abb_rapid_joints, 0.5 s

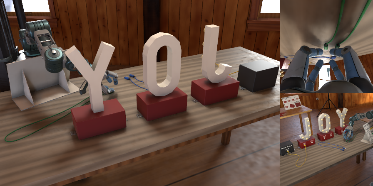R joints 91 -23 62 58 -76 46 -88, 441 -455 47, 55 45 -71, -5 86 50, 35, tips 0 -27 157, 27 0 157, 0 27 157, -27 0 158. Torso joints 535. Base. Camera 412 -1600 599, 13 87 -47, 99 -17 -3
MoveAbsJ [91.1,-23.0,62.2,57.8,-75.6,45.9,-88.1], vmax, fine, tool0;
g_MoveTo 35.2;
Set_thumb [0.0,-27.2,157.2];
Set_index [26.9,0.0,157.3];
Set_middle [0.0,27.0,157.3];
Set_ring [-27.2,0.0,157.7];
Set_torso [534.8];
Set_base [0.0,0.0,0.0];

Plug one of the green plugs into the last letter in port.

MoveAbsJ [93.8,-26.7,65.1,56.7,-73.0,45.0,-90.3], vmax, fine, tool0;
Set_thumb [0.0,-26.4,157.4];
Set_index [27.0,0.0,157.2];
Set_middle [0.0,27.2,157.1];
Set_ring [-27.6,0.0,157.7];
